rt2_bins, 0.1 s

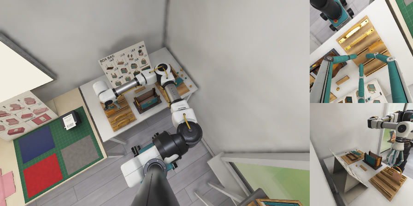R 485 56 159, -1 -1 -100, 91 41 -1, 32, tips 0 -22 199, 19 11 200, -19 11 199. Base. Camera 31 -33 1131, 31 -18 -93, -50 -87 0

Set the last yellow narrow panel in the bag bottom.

0 130 137 127 128 127 114 209 128 128 128 128 128 128 128 128 128 128 128 128
